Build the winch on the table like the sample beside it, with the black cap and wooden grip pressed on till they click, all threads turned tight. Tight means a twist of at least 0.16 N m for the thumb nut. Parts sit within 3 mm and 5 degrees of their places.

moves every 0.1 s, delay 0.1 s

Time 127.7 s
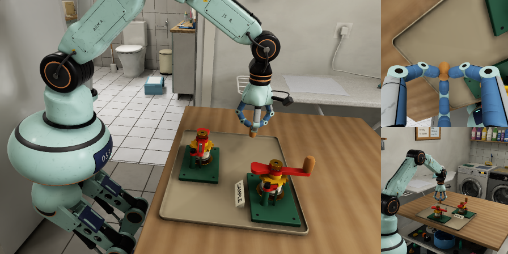C528 R549599426501600500407501463017t500482633i514508633m486507633e475497438

R454479464500501501500
R454479465500501501500
R454480464
R455482465500501501500
R457487467
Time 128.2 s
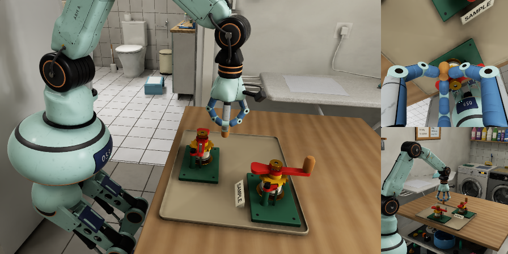C528 R524588406501600501406501465017t500482633i514508633m486507633e456482434

R463491470
R473494478
R484497487
R493499494
R498500498
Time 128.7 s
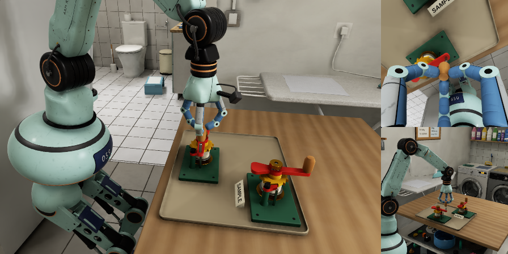C528 R509584394500600501406501466017t500482633i514508633m486507633e445476433

hold
hold
R500502499500501499500
R500503498501501498500
R500505498
R500508499t500508495i491492493m512496492
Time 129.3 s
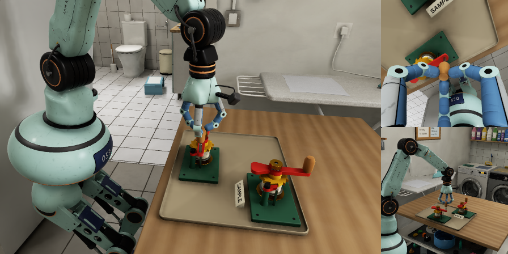C528 R509585394502600502406502467017t500482633i514508633m486507633e446477432

R500511500
R500513500
R500514500
R500512500
R500507500
